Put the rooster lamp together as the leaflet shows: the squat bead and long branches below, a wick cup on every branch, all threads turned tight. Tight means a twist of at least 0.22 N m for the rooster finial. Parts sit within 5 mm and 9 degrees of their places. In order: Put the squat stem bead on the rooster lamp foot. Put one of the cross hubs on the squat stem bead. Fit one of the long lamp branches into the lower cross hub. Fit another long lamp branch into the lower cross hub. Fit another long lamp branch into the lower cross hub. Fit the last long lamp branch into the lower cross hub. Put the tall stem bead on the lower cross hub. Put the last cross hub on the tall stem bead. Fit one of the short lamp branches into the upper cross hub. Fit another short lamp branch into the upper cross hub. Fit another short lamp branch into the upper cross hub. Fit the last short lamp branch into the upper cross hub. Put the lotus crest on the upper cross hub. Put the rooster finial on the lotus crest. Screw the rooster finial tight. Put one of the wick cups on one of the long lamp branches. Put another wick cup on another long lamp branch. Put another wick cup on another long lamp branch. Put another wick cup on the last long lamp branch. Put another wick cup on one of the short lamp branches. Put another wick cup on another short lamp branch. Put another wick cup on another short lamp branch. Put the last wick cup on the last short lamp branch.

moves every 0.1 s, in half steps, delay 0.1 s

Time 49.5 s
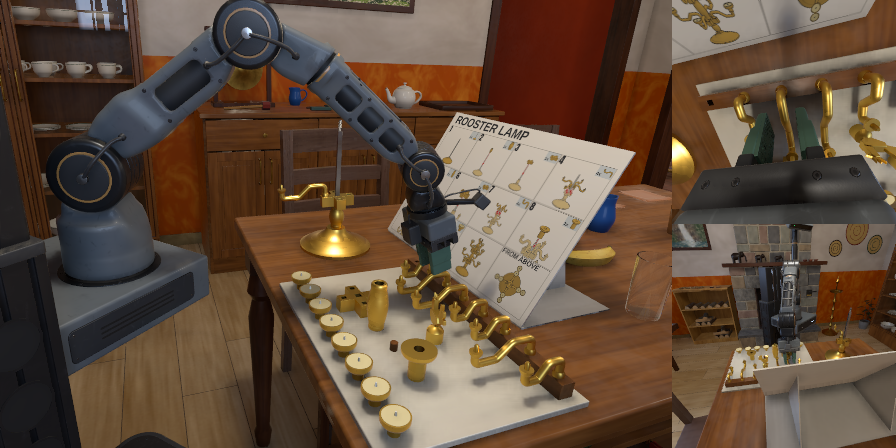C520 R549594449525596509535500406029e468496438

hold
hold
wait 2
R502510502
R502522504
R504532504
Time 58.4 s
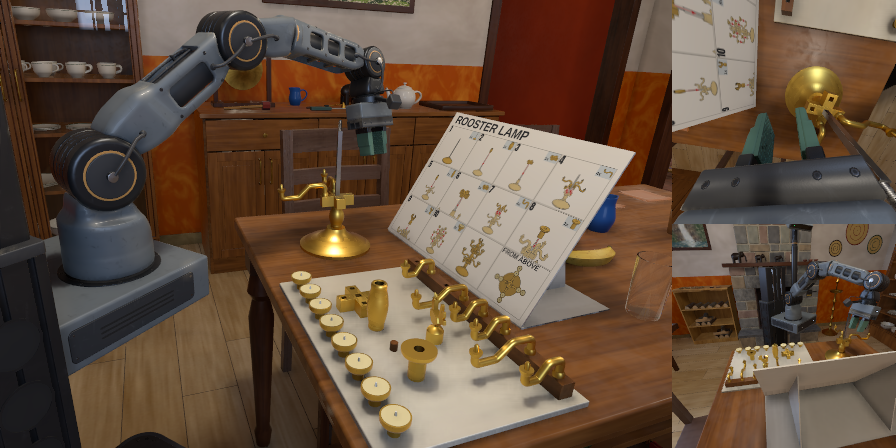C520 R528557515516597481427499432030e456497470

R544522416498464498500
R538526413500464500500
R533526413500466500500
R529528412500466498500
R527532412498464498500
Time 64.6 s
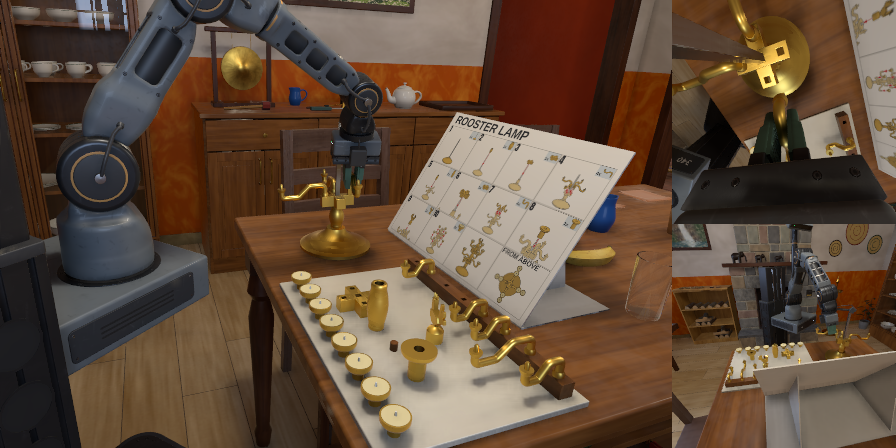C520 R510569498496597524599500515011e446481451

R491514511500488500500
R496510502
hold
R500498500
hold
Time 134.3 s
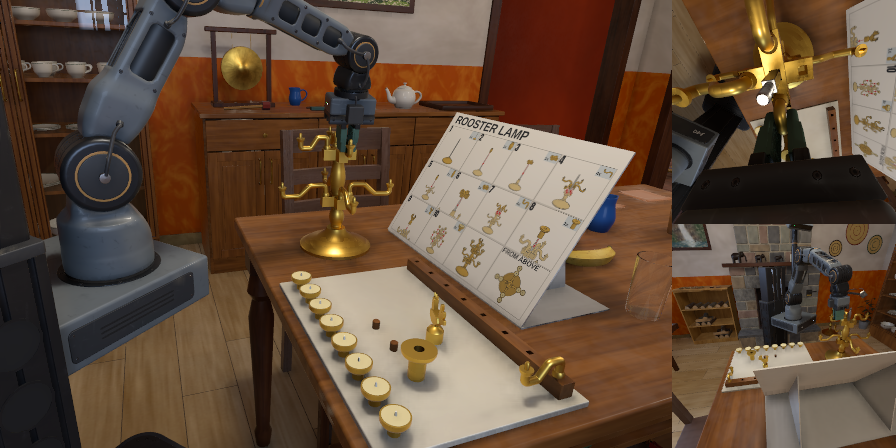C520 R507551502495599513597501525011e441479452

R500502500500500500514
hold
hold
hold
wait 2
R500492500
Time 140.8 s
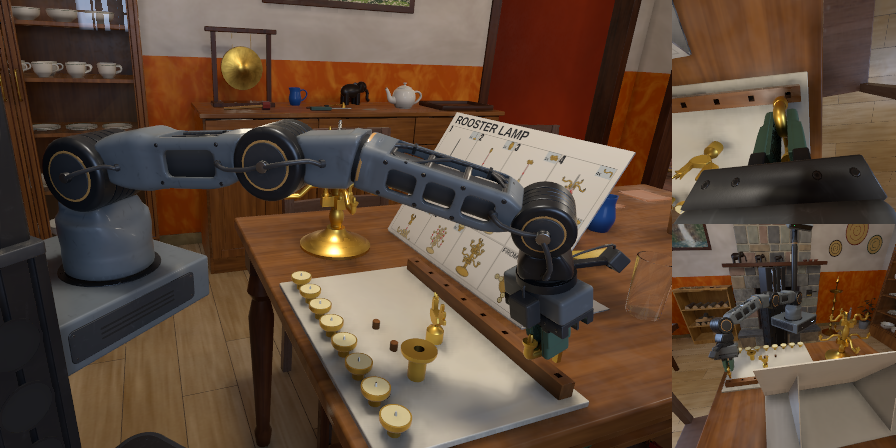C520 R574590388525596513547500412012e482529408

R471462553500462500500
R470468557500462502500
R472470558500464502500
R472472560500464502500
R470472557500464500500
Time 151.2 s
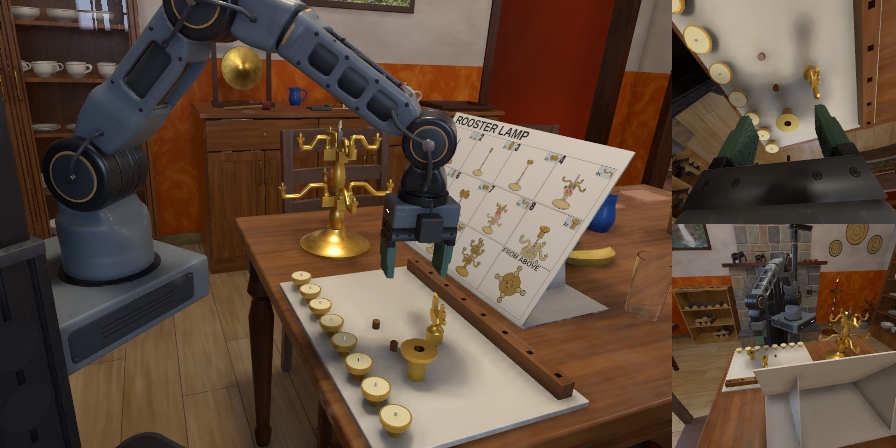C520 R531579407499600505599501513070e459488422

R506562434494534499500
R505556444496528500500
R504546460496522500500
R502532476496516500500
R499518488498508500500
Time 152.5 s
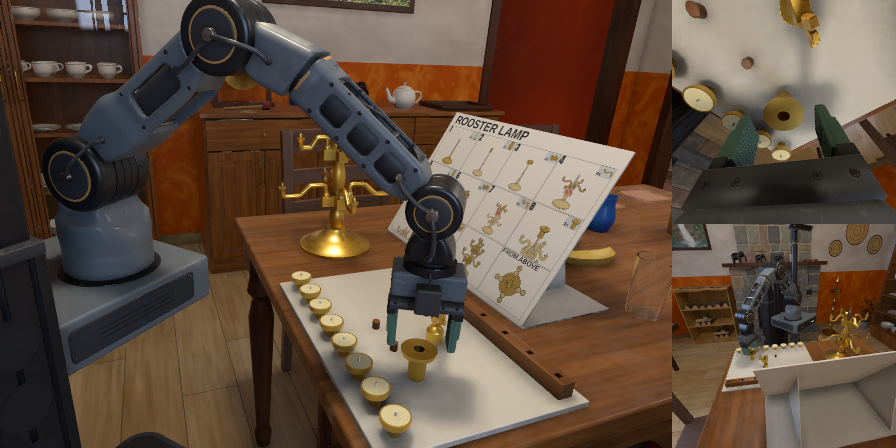C520 R532596391499600501599501484070e467498413

R500528502
R500520500
hold
R500504500
R500500500500500498460
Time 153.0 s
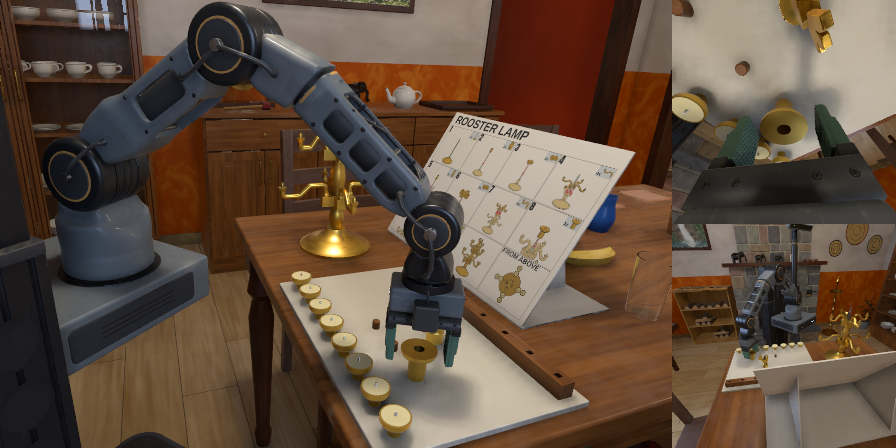C520 R532601391499600501599501484070e469500412

R500500500500500500460
R500500500500500500460
hold
R500500500500500500460
R500500500500500500460
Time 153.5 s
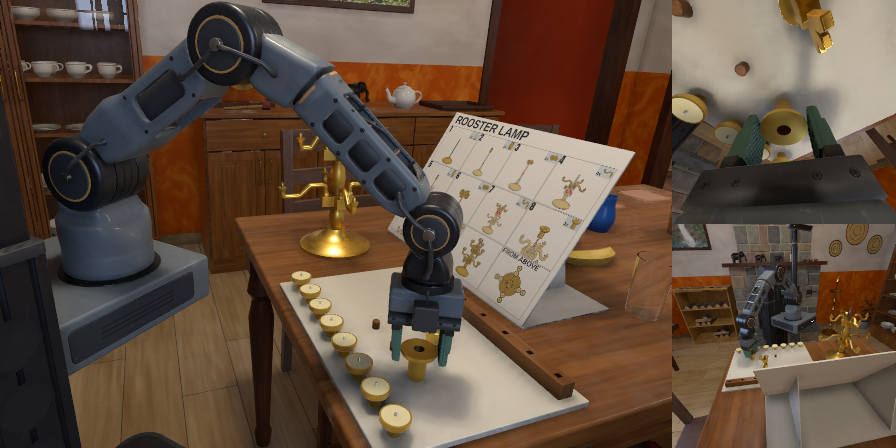C520 R532601391500600501599500484052e469500412

R500500500500500500490
R500500500500500500490
R500500500500500500490
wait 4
R500486502500502500500
R499468506500506500500
R496444520500518500500
R490426537500528500500
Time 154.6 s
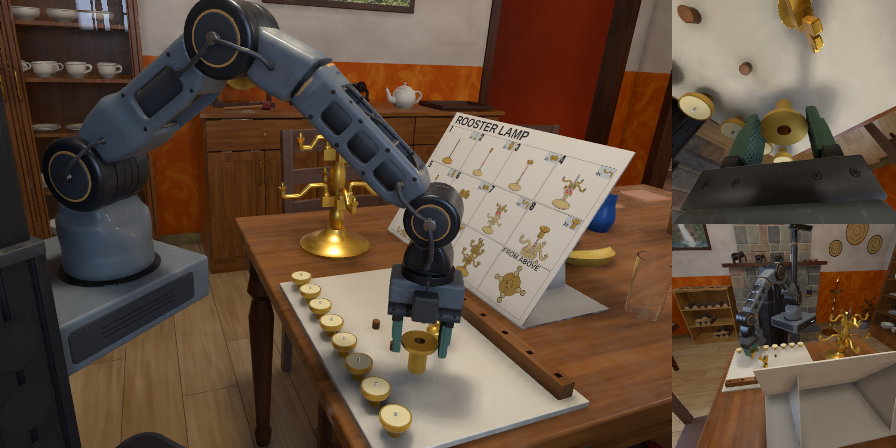C520 R532597392500600501598500480051e467499413

R487422553500534500500
R486428565500536500500
R485434573500536500500
R483436577502536502500
R480438578502536502500
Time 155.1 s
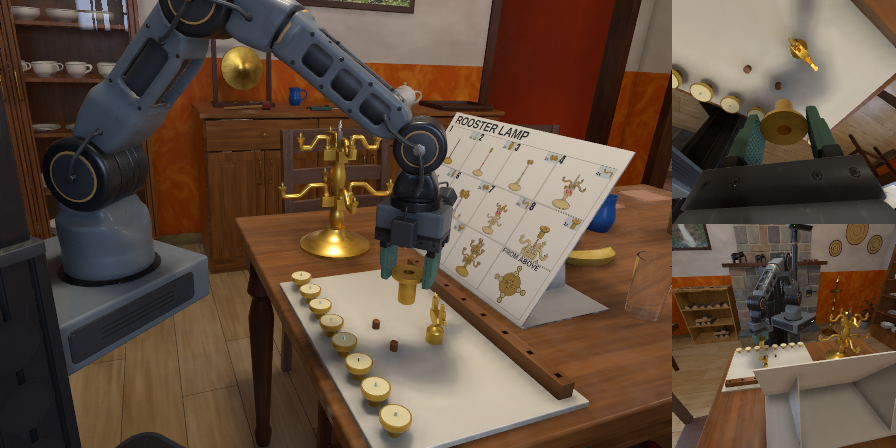C520 R528576411500600500584500446051e455485424

R482442579500536500500
R482444581500536500500
R482444583502536500500
R482444583502536500500
R480446584500536500500
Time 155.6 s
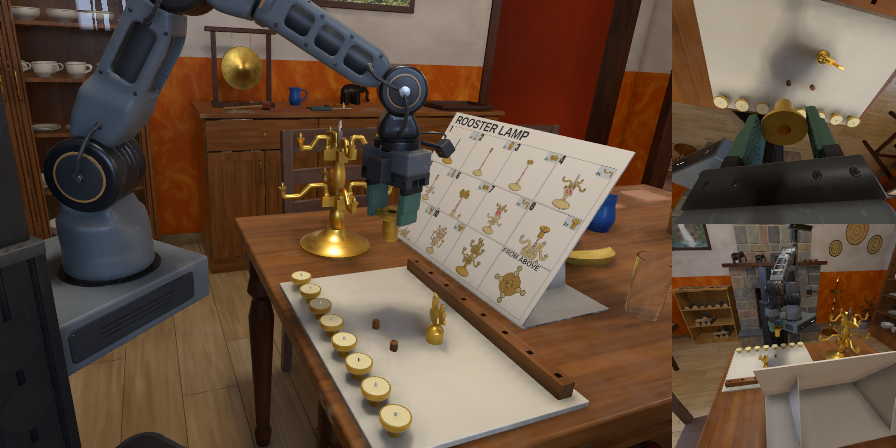C520 R523562431500600500564500423051e447479431

R480448584500536500500
R482448585502536500500
R482448585502536500500
R482450585500536500500
R482450585500536500500
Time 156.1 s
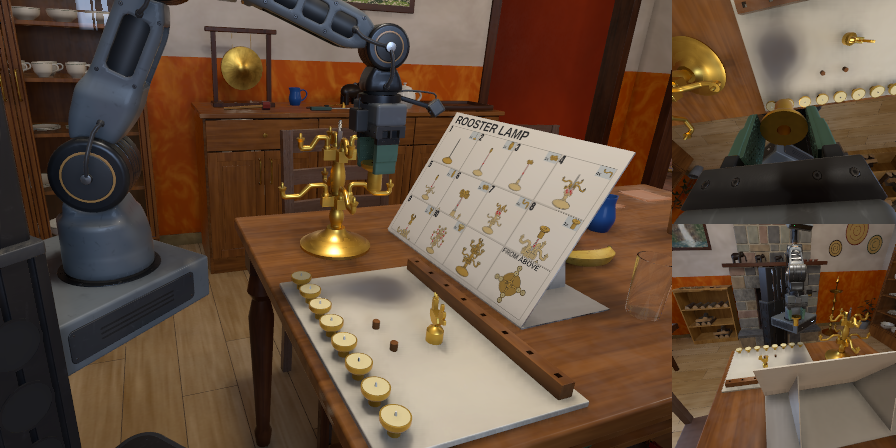C520 R518546456500600499531499405051e438475438

R480452586502536500500
R480454586502536500500
R482454587500536500500
R482456587500536500500
R481458589502536500500
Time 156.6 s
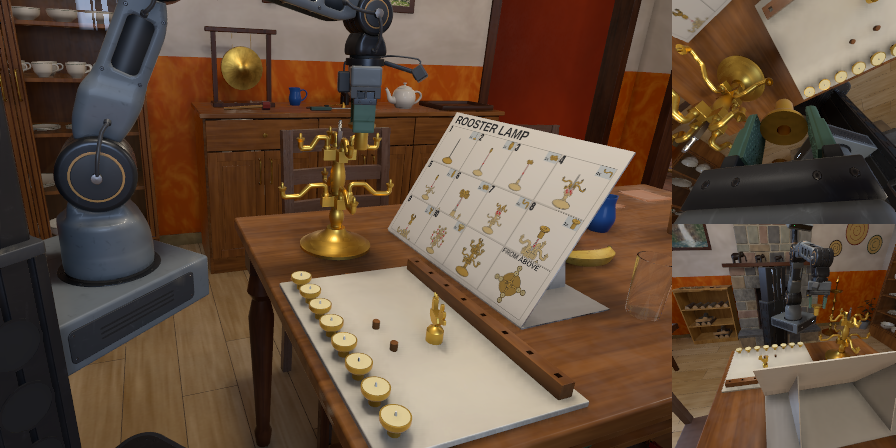C520 R512534480500600499496499400051e436475445

R479460588502534500500
R479460588500534500500
R479464590500536500500
R479472590502536500500
R482484581502532500500
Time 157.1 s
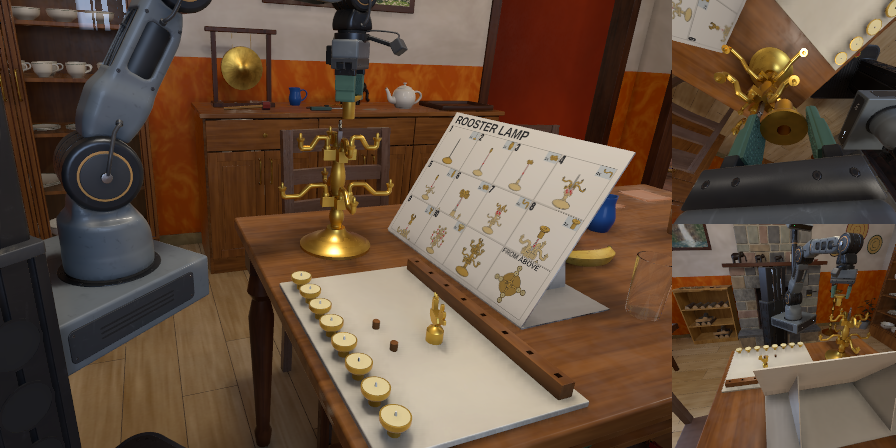C520 R507525502500600499466499406051e438478452

R486498565500526500500
R490510541500518500500
R496516522502512500500
R499510506
hold
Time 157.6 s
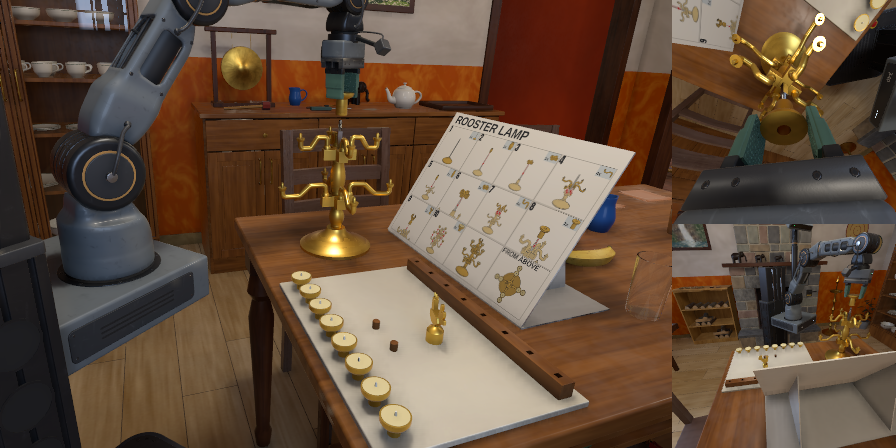C520 R505526515500600499449499414051e441482460

hold
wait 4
R498502500498500500500
R498508500
R500514500
R500516500
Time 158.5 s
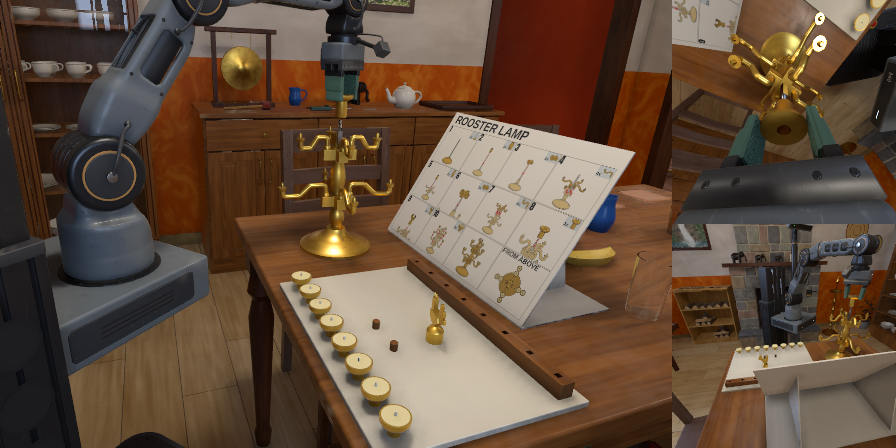C520 R504527515500600498449499414051e441482460

R500518500
R500518500
R500518498
R500516498
R500512500
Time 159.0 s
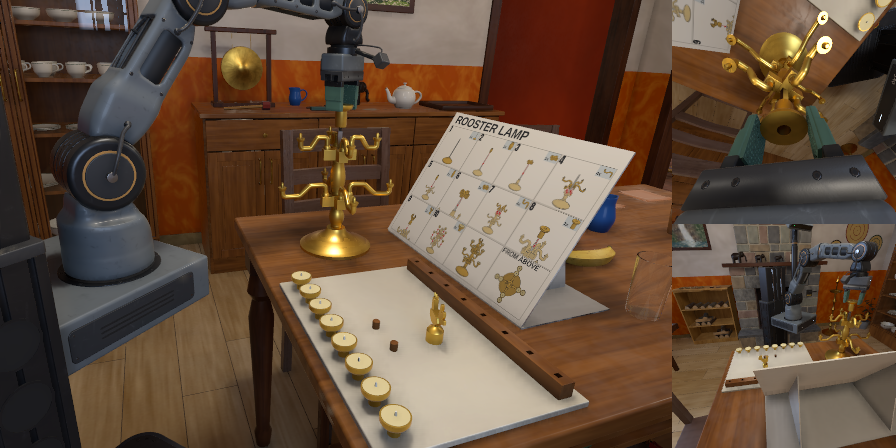C520 R505533515500600498449499414051e441482460

R500512500
R498510500
R498508500
R500504500
hold
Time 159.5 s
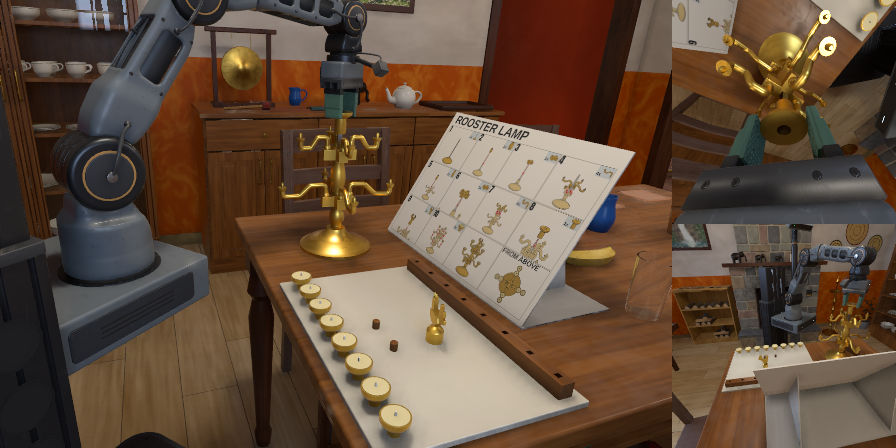C520 R504536515500600498449499414051e441482460

hold
hold
R500510500
R500522500
R500530500
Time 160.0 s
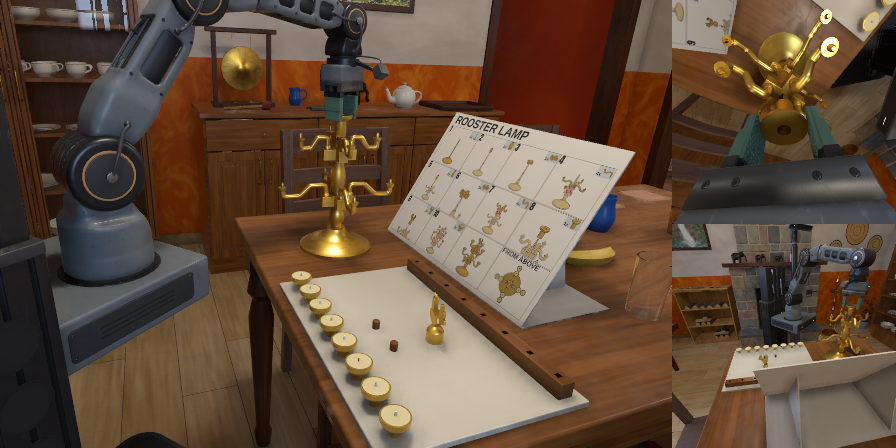C520 R504538515500600498449499414051e441482460

R500530500
R500522500
R500514500
hold
hold
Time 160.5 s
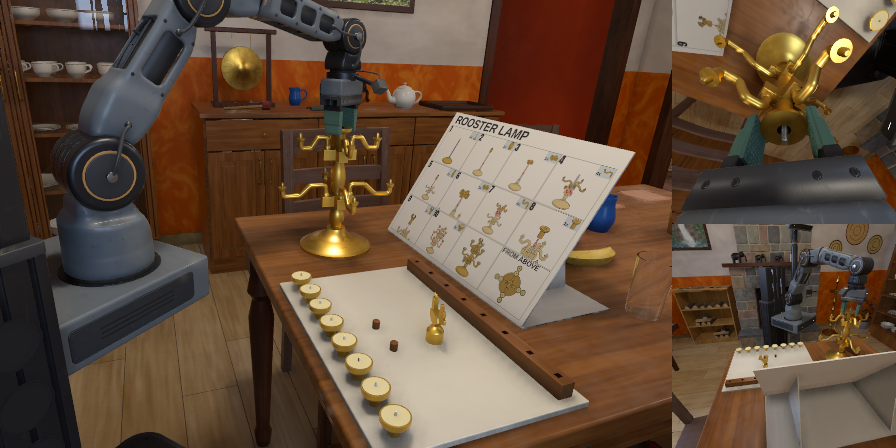C520 R504544515500600498449499414051e442482461

R500502500500500500514
hold
hold
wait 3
R500498500
R500486500
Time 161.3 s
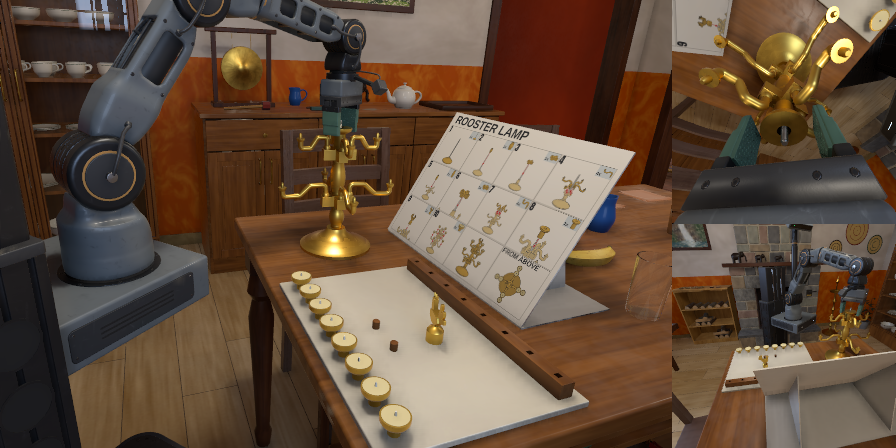C520 R504545515500600499449499414065e442482461

R500472498500502500500
R509462489500508500500
R523462474500514500467
R541480454500520500500
R552502435500526500500
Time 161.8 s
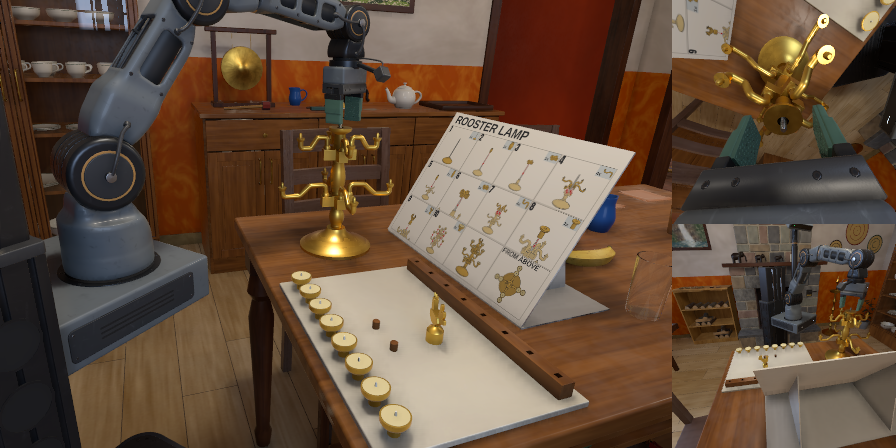C520 R507537512500600499444499417065e442482459

R555520425500528500500
R554528421500528500500
R550534420500528500500
R546538420500528500500
R544540422500528498500
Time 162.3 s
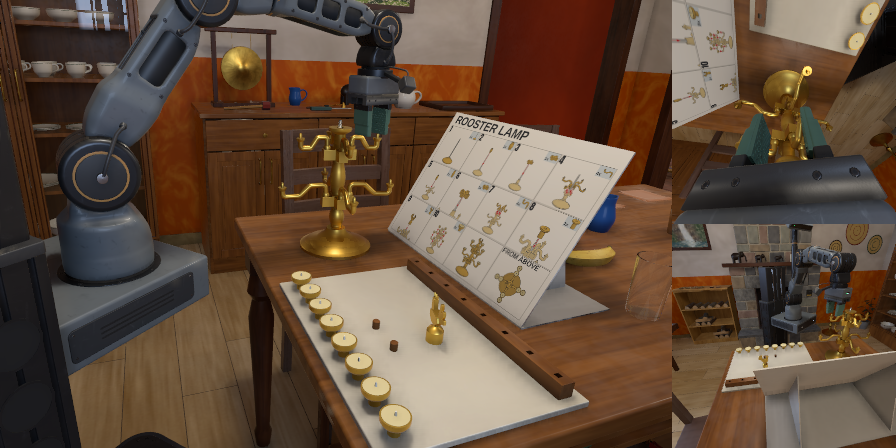C520 R522543490499600499423499436032e449483451

R542542422498528498500
R538544419498526500500
R536544419500526500500
R534544419500528500500
R530546418500528500500
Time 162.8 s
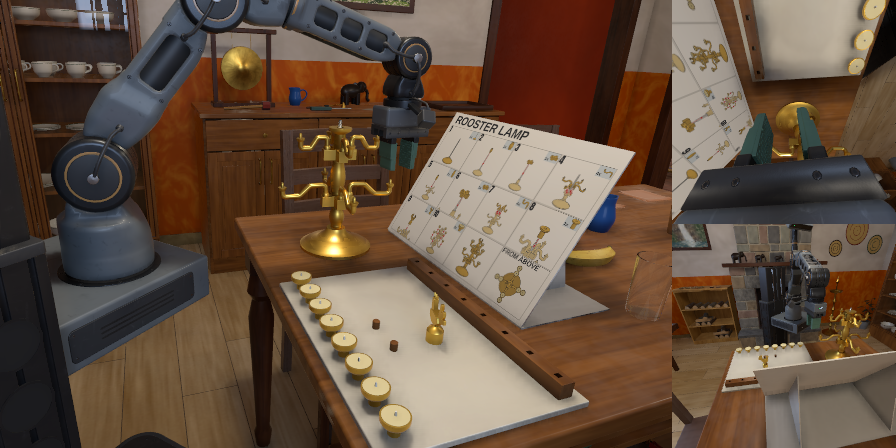C520 R532554470499600499410499456032e454485446

R528548418500528500500
R526548416500526500500
R522548416500522498500
R520548418498516498500
R518548417498508500500
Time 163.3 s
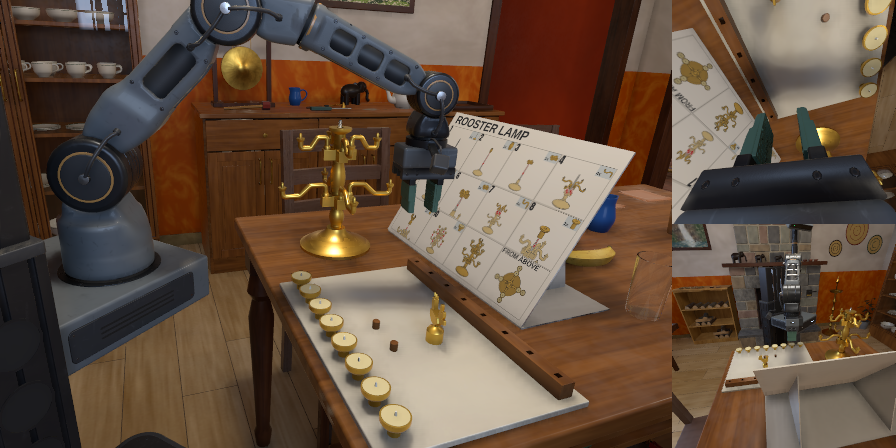C520 R540569445499600500402499482032e462490436

R516550417
R512552417
R510550419
R507548428
R504542442
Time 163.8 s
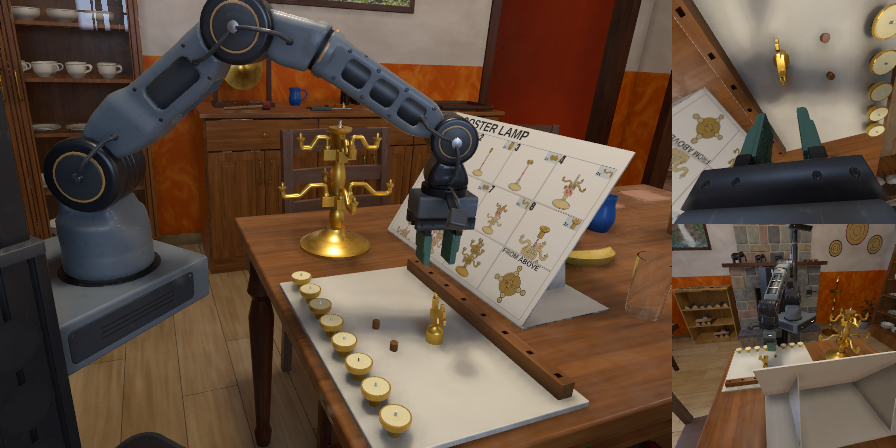C520 R544583422499600500401499483032e469497427

R502530462
R500520480
R499510492
hold
hold
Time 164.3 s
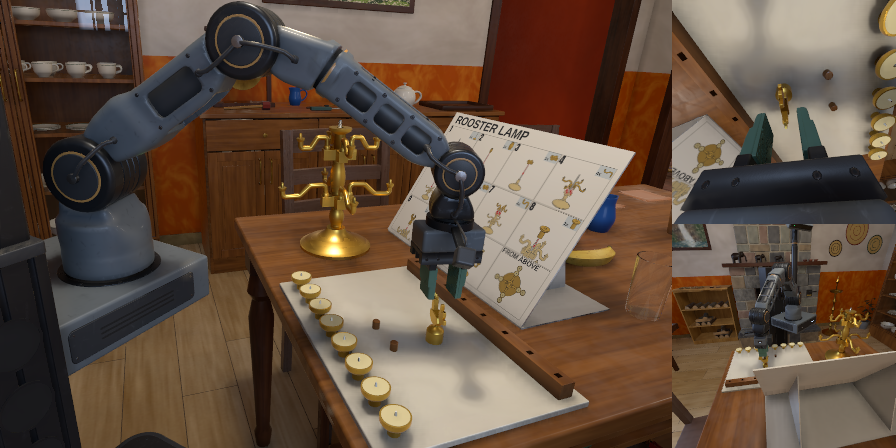C520 R544589415499600499401499483032e470499425

hold
hold
R500510500
R502522500
R500534500
R500538500
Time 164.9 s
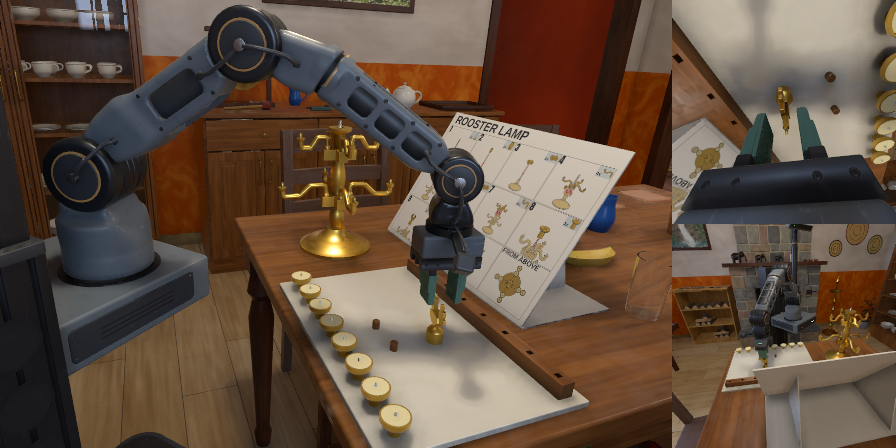C520 R544592415499600499401499483032e471500424

R500538500
R500536500
R500526500
R500516500
hold
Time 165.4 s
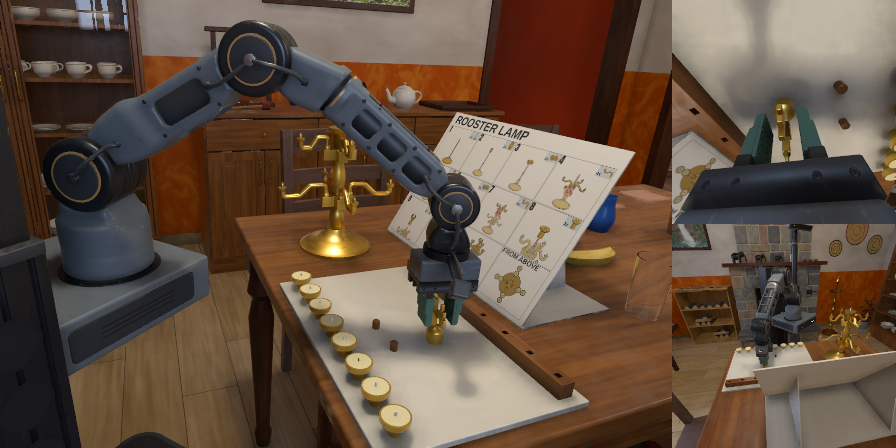C520 R544601415499600499401499483032e474504424

R500502500
R500500500500500500468
hold
R500500500
hold
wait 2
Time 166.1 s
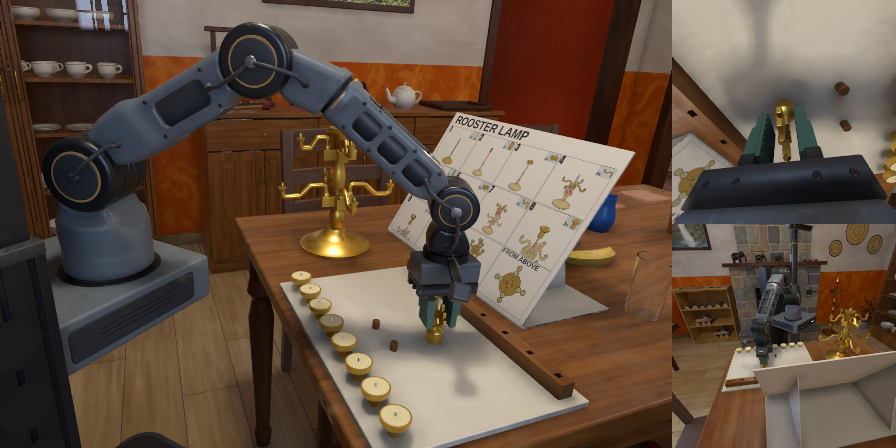C520 R544602415499600499401499483018e475505424

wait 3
R500500500
hold
hold
R500488500500498500500
R500474502500494500500
R497462506500482500500
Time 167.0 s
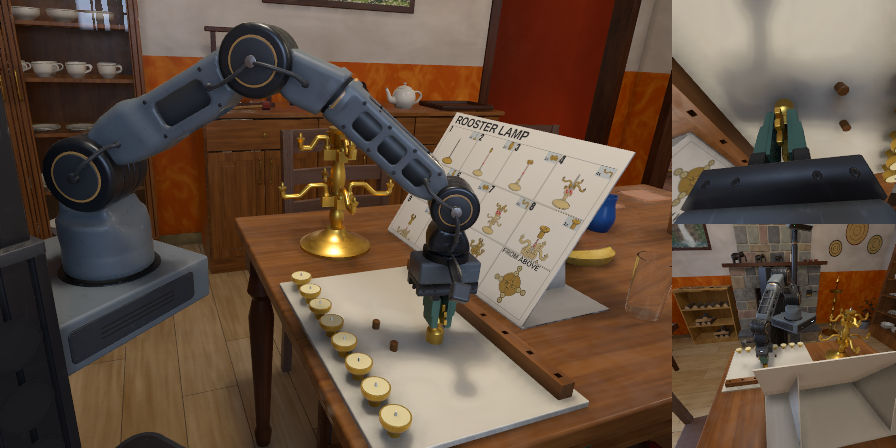C520 R544600415499600499402499482012e474504424

R497458510500472500500
R494458516500468500500
R492460521500464500500
R491460527500464500500
R491462531500464500500
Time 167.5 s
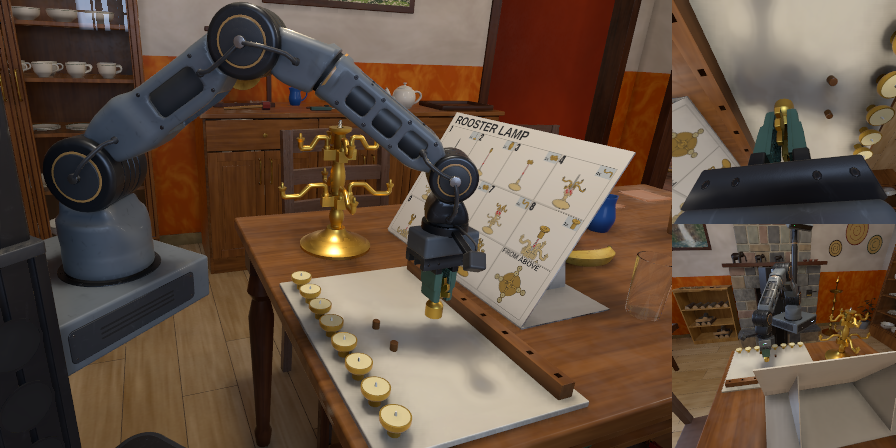C520 R543591418499600499409499458012e470498426

R491464531500464500500
R491466531500464500500
R489466533500464500500
R489468533500464500500
R489468535500464500500
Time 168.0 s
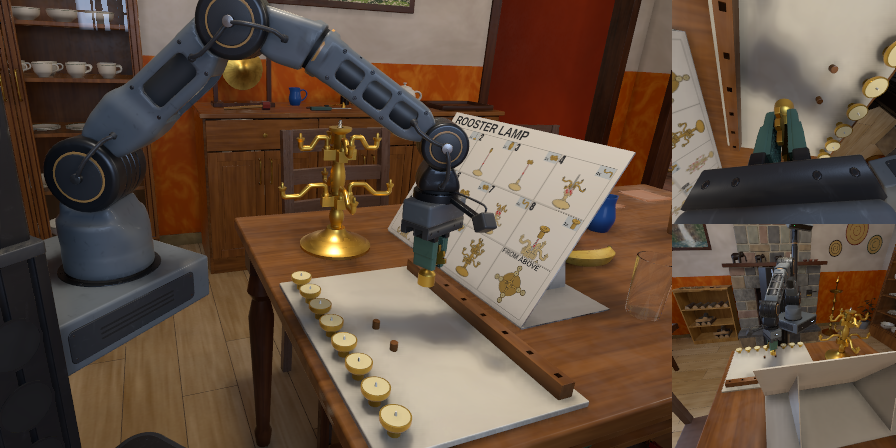C520 R540581427500600499429499430012e465492430

R489470535500464502500
R489470535500464502500
R489468535500464500500
R486470537502464500500
R488470537500464500500
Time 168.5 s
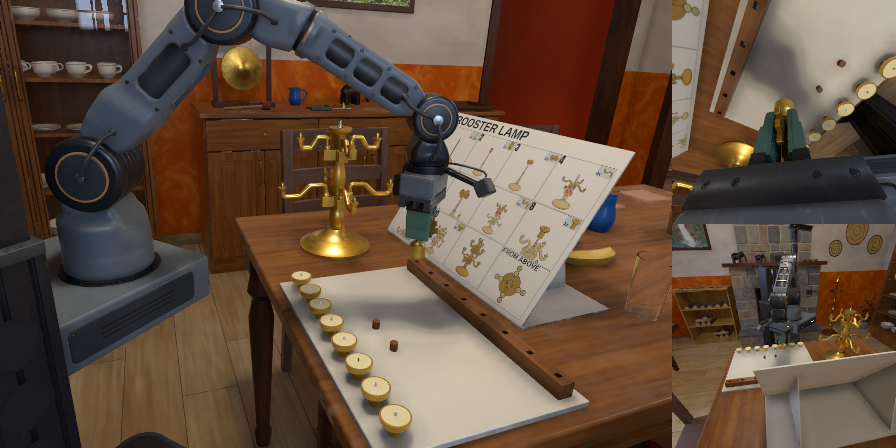C520 R537573437500600499458499409012e460488434

R488472537500464500500
R486470537500464500500
R487470535500464500500
R489472535500464500500
R486472537500464500500
